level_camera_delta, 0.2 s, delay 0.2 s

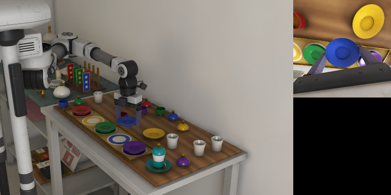R -70 715 1544, 0 100 0, 83 0 -55, 90. Base. Camera 1555, 0 37 93, 100 -1 0

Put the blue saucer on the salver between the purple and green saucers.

R466519460499500500494 B500500500
